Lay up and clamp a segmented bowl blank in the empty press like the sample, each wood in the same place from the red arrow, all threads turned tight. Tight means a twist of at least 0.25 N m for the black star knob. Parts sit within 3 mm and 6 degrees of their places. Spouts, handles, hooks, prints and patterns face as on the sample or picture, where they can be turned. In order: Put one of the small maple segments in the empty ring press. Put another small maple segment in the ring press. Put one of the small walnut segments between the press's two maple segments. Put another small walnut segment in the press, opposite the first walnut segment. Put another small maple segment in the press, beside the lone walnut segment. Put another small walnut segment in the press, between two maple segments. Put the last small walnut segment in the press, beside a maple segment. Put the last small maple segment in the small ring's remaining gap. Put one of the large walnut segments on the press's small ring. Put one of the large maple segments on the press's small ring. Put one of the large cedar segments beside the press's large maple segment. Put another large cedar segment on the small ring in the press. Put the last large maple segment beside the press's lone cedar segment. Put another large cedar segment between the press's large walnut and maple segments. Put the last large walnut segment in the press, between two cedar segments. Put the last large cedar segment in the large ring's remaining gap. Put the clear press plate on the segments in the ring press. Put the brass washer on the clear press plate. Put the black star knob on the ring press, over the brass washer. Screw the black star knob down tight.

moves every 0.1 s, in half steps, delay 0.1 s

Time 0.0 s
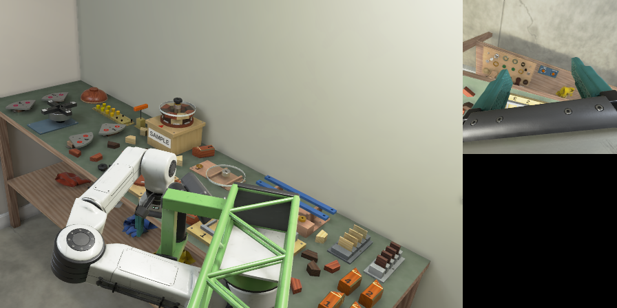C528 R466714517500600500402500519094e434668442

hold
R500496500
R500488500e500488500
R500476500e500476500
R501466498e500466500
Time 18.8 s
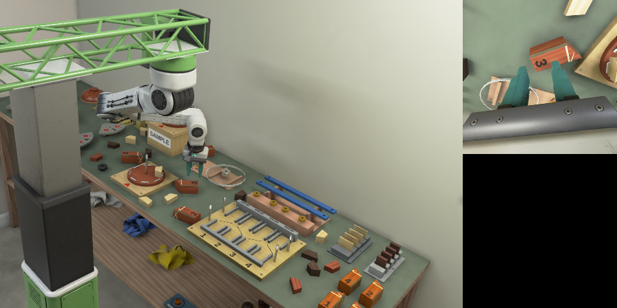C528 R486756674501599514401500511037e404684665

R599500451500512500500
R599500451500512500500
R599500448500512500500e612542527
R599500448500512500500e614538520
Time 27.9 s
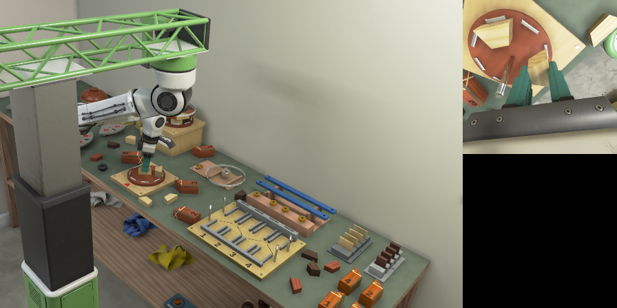C528 R432757680486599499506500400029e380680627

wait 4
R501512502
R501526504
R501536504
R500538503e508514504
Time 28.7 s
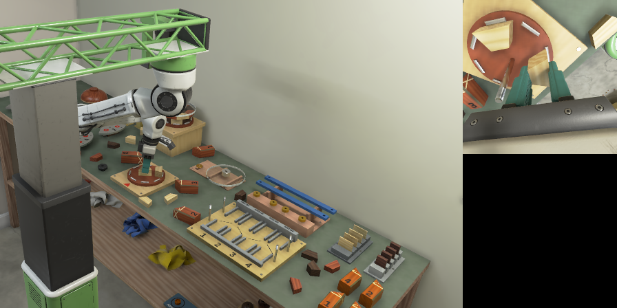C528 R432760681486599499506500400029e381681627

R498532501
R500524500500500500515
R500514500
hold
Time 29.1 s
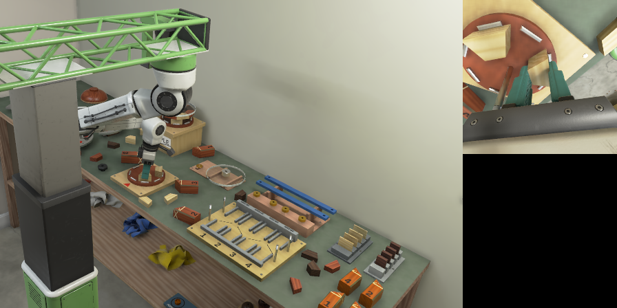C528 R432767681486599499506500400029e383684627

hold
hold
hold
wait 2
R503480500
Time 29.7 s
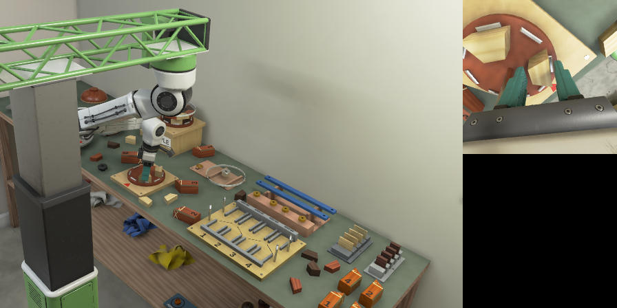C528 R432768681486599499506500400044e383684627

R509458498
R523436487500508500500
R539426475499516498500e487468513
R561436458500518497500e495478519
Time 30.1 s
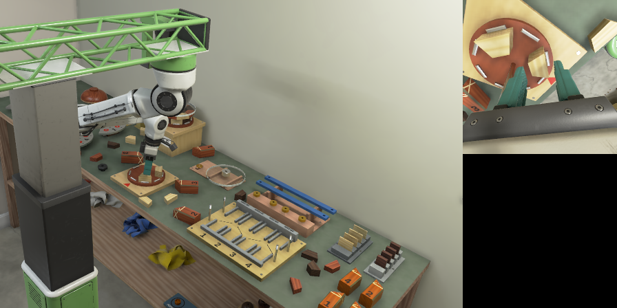C528 R434760681486599500504500400044e382682628

R581460445500520497500
R592480436499520498500
R595492434499520498500
R595498434499520498500e544544550
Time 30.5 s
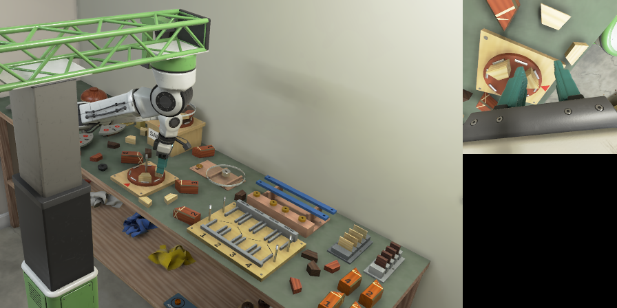C528 R450750670488599501490500401044e383681633

R595498434499520498500e550548555
R595500434500520497500e563554555
R595500434499520496500
R595500434498520497500
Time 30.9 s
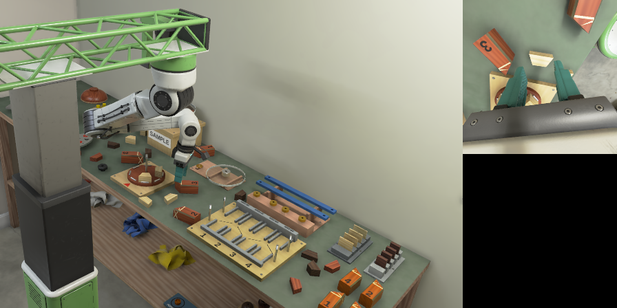C528 R470750656490599503475500403044e394692644

R594500432499520498500
R594500432499522498500
R594498435499520498500e619568529
R592500439499520498500e624550536
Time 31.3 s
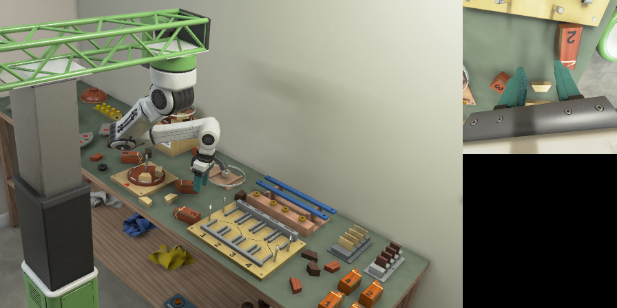C528 R493750640492600504459500409044e415707653

R589500439499520498500e628526550
R587500440500518497500e634510555
R591500437499518496500e640506543
R592502436498520497500e636508519
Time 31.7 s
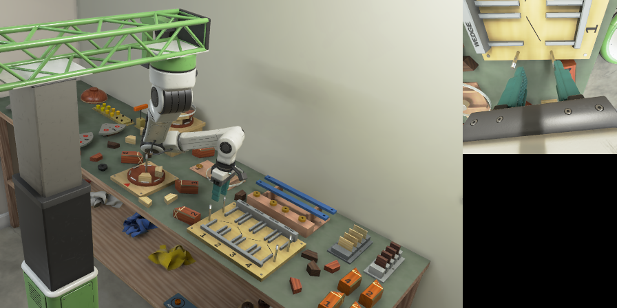C528 R509750628493600504448500415044e443714663

R594502435498522497500e630510498
R595502434498522497500e626508483
R596500431498522497500e626504476
R596496431498520497500e622498468
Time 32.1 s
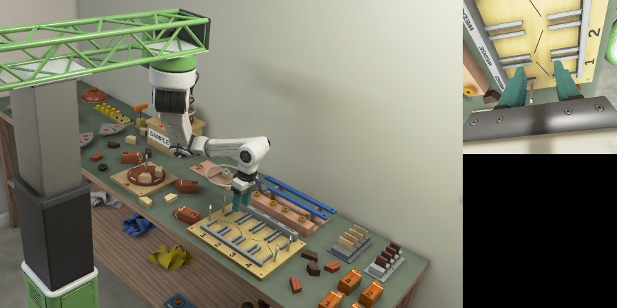C528 R532750613495600503434499425044e471716663

R596496431499520496500e615494462
R595498434499520496500e607488458
R595500434498522497500e604480458
R597500435498522497500e601472457
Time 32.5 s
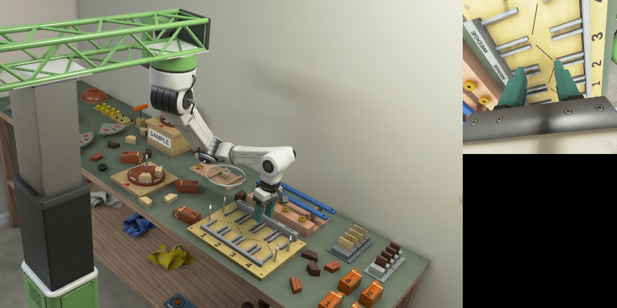C528 R552750598497600503424500435044e496715655

R598500434498520497500e596466454
R598498434498520497500e590462450
R597500435498522497500e586460448
R597506435498522497500e580458443
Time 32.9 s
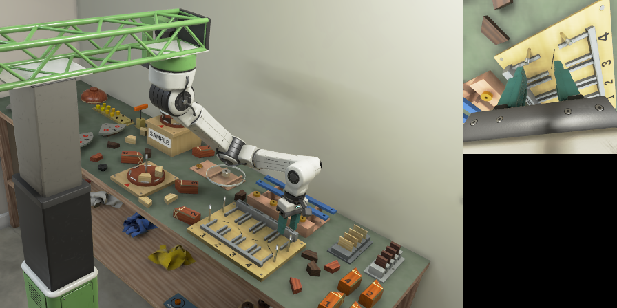C528 R572750583497600502415499447044e517708645

R598512437498520497500e572458436
R587526445498520497500e556466439
R570540456498518497500e538476445
R548544473498514497500e521488461
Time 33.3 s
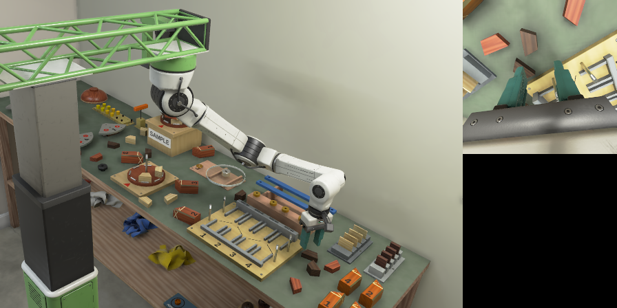C528 R590754570498600501408499460044e533700631

R526542488499510496500
R512528499499506496500
hold
R502500503
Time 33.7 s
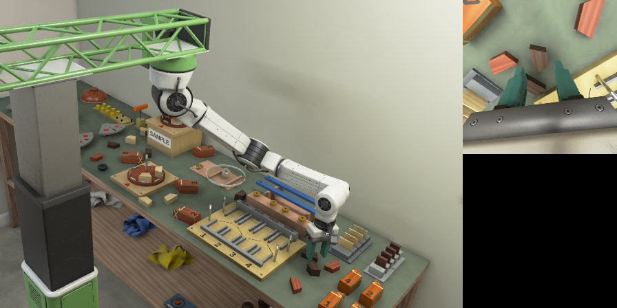C528 R595762567500600500406500466044e536699625

hold
hold
R498516501
R498534501
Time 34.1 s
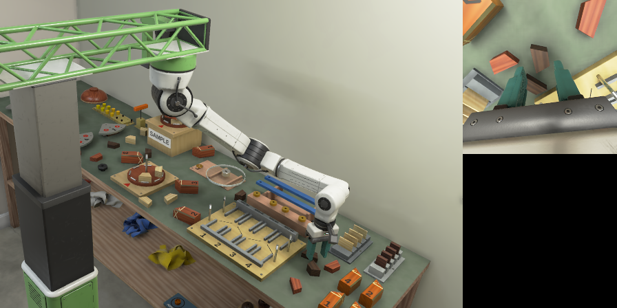C528 R595762567500600500406500466044e535699625

R498548501
R500552500
R498544501
R498532501
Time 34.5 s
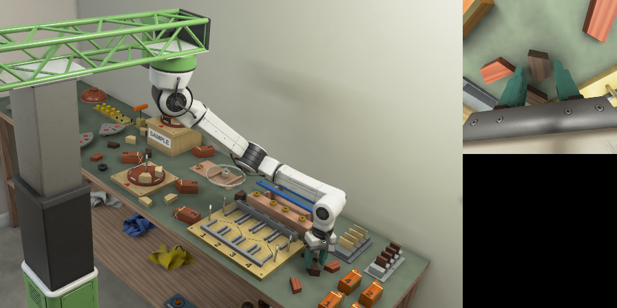C528 R595772568500600500406500466044e534702623

R500516500
hold
hold
R500498500500498500476
R500500500
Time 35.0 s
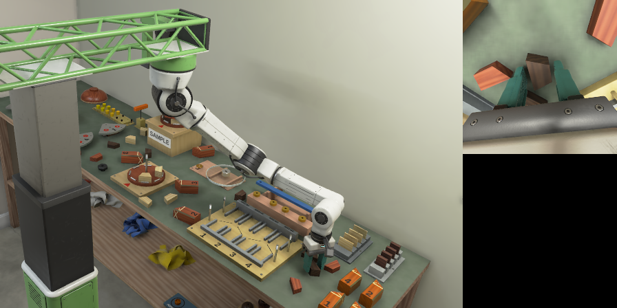C528 R595775568500600500406500466044e533703622

hold
hold
hold
hold
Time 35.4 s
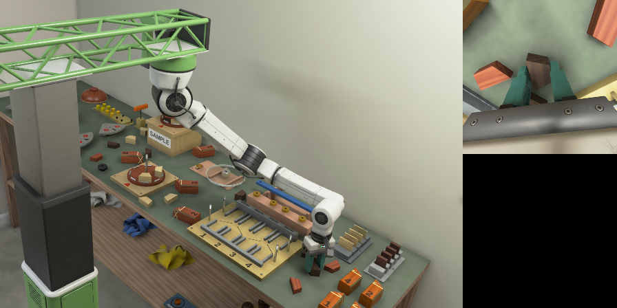C528 R595775568500600500406500465030e533703621

hold
hold
R500482500
R498460501500502500500e508486517
R495430504500506500500
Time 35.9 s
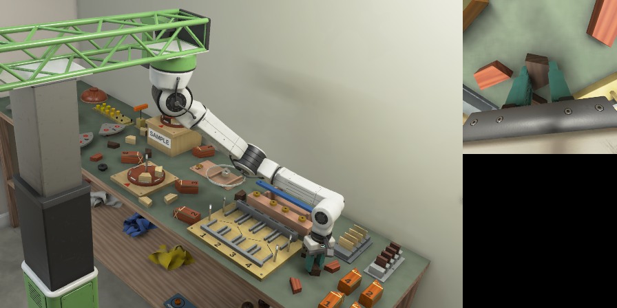C528 R595774568500600500406500465029e533703622

R489410509500512500500
R475404520498516501500
R457410533501516502500e491488557
R438430548501516502500e474498568
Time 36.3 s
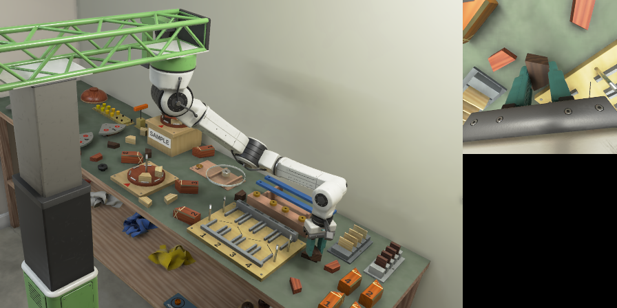C528 R592757570501600500404501473029e534699629

R425450556501516502500e458510573
R415472563500516503500e441520574
R410490567500516503500e432520573
R410498567500516503500e434502581
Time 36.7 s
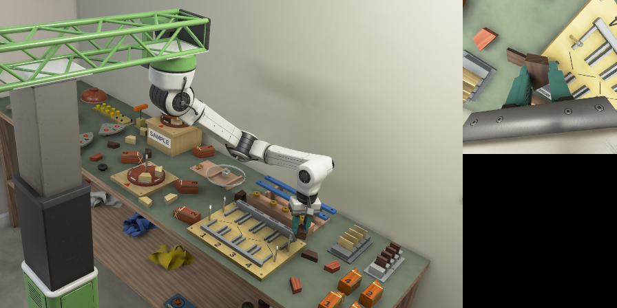C528 R580746580501600500401501483029e525701645

R410500567501516502500e434492584
R410500570501516502500e436476587
R409502568500516503500e428476584
R410502570500516503500e416484575
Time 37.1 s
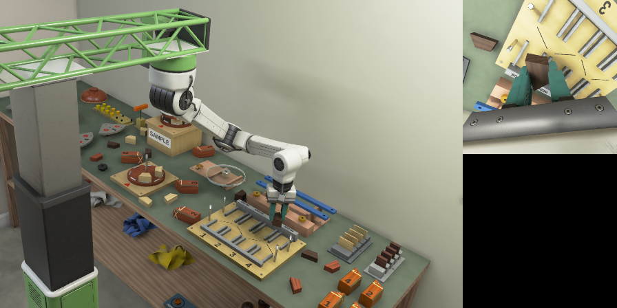C528 R561745594501600500400501495029e511700662

R410500570500516503500e406488565
R409500568501516502500e401482562
R410500567500516500500e396472558
R412500569500516500500e389464556
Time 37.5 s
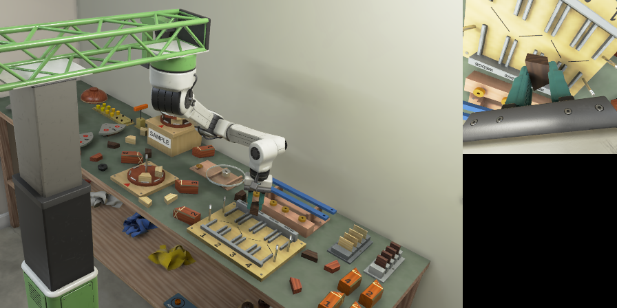C528 R539745610500600500400500508029e491696677

R412500569500516503500e385456551
R412500569500516503500e379450543
R412500569500516500500e375440534
R410500567500516500500e367436525
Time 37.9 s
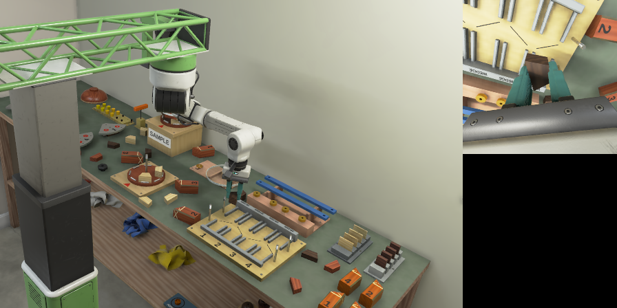C528 R520745625500600500402500520029e467687688

R410498567501516502500e362438508
R412498569500516503500
R412500569498516501500
R410500567500516500500
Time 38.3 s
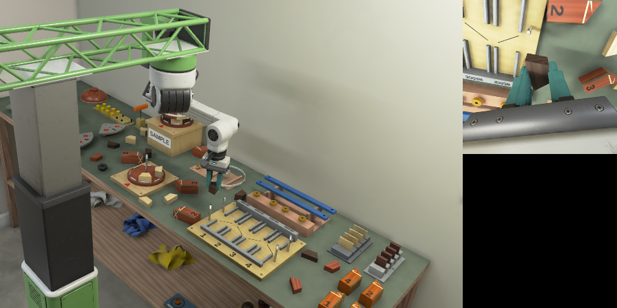C528 R501745640500600500405500532029e438673690

R410498567500514500500e376420457
R412498569500514500500e369448429
R412500569500516500500e372470410
R412500569501518502500e395456420
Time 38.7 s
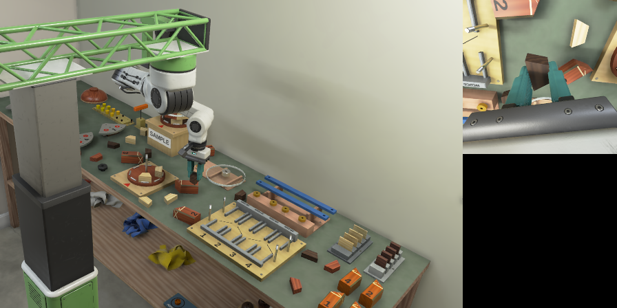C528 R482745654500600500409500542029e410657681

R412500569501516502500
R412500569500516500500
R410502567500516500500
R413508567500516500500
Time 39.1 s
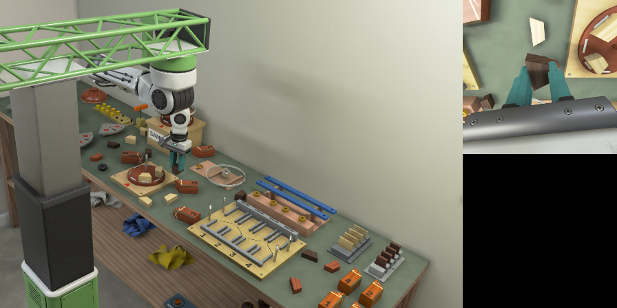C528 R463746669500600500415500552029e392646666

R416518565500516500500
R429534555502516499500
R445544540503514500500e484526479
R468544525501510502500e487548480
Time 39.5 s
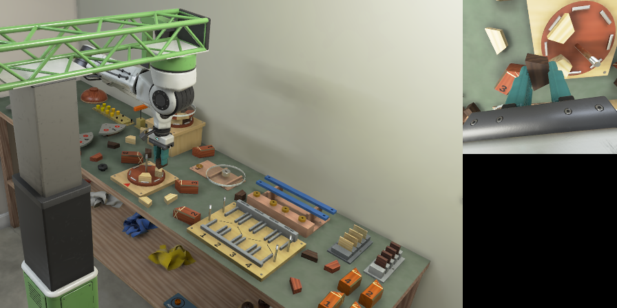C528 R446750682500600500421501562029e386640658

R486536511500506500500
R495522504500504500500
hold
hold
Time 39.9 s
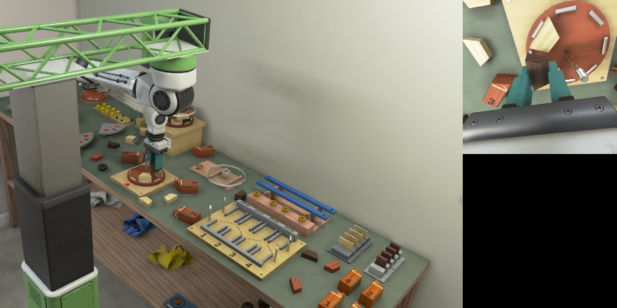C528 R441757685500600500425500566029e384647655

hold
R500514497
R500530497
R497540500
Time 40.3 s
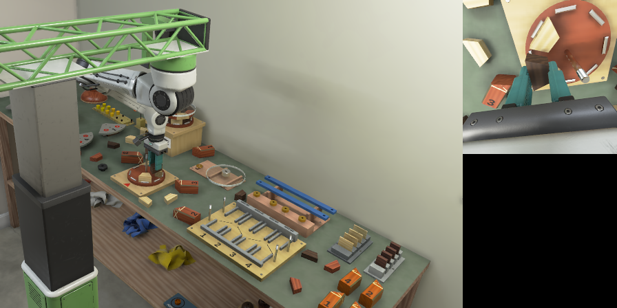C528 R442758685500600500425500566029e384648655

R497538502e499538493
R497530502e499544486
R498522501500500500515e498538484
R500512500
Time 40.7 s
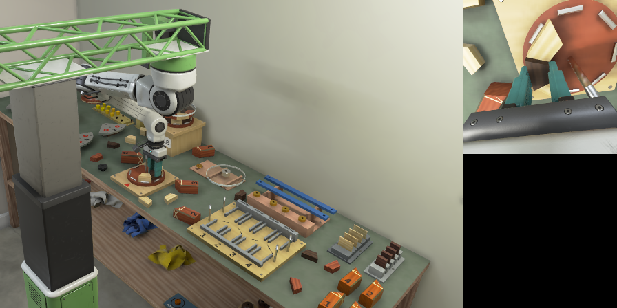C528 R441766686500600500425500566029e384656654

R502506499
hold
hold
R500500500
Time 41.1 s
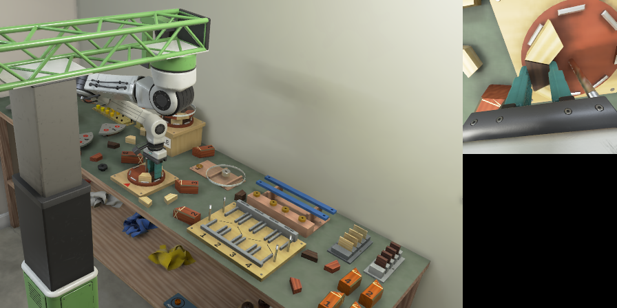C528 R441768686500600500425500566034e384659653

hold
hold
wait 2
R500482500500500500493
R504466499
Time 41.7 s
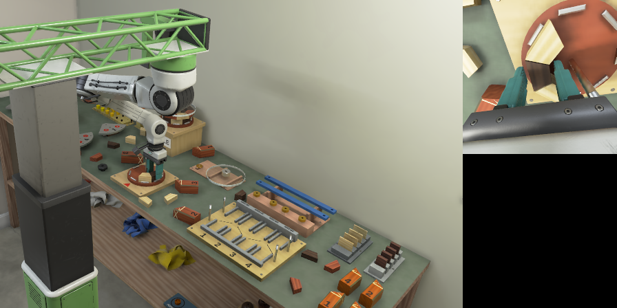C528 R441768686500600500425500566044e384659653

R525452496498500501500
R552448492497498502500
R579460491
R595478489497498502500
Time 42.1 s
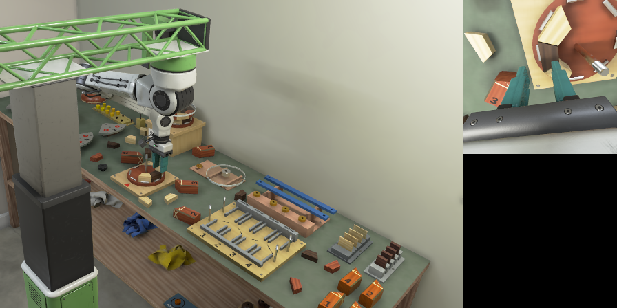C528 R448758685499600499424500565037e385654656

R603490486497498502500
R605496485497498502500e572532573
R606500486497498502500
R604500488497498502500
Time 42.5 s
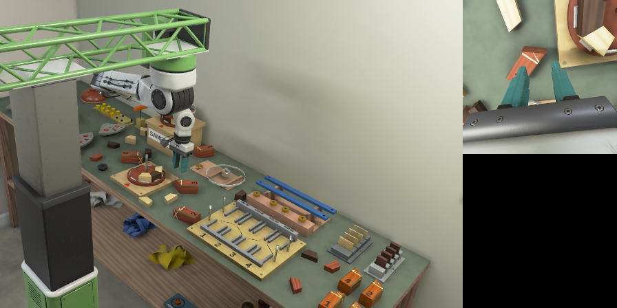C528 R470756682497600497424500564037e397659669

R604500488497498502500
R603500486497498502500
R604500488497498502500e598528551
R604498488497498502500
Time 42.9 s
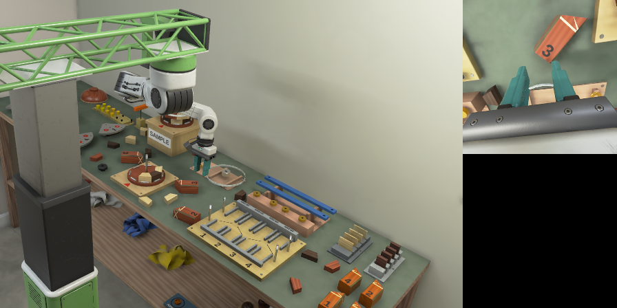C528 R492756679495600494422500563037e415668682

R603498486497498502500
R605500485497498502500
R604504487497498502500
R601506487497498502500
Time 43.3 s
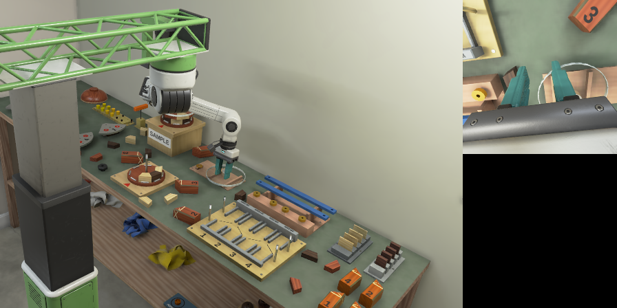C528 R512756677493599492422500562037e437673690

R590510489e593516509
R574516491498498501500e578514503
R551522494e553516497
R529522495e532516495
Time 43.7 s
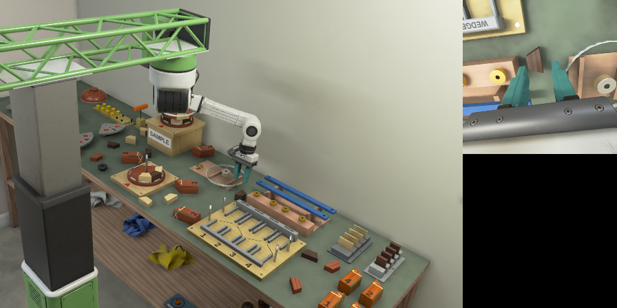C528 R533759674491599489421500561037e458678692

R512512499
R504504499
hold
hold
hold
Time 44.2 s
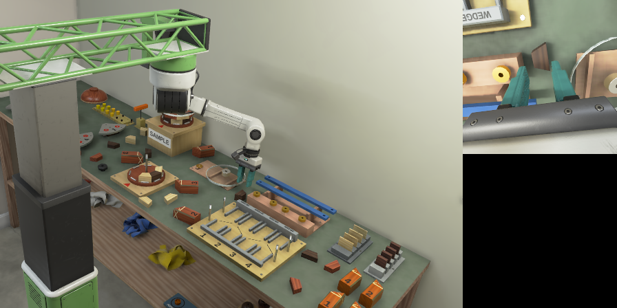C528 R535762674492599489421500561037e462680692

R498516497
R496532495
R494548495
R494552495
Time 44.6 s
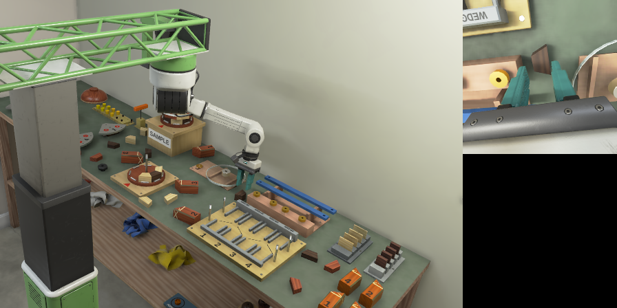C528 R535766673492599489421500561037e462682691

R495546494
R496532495500500500500
R498516497
hold
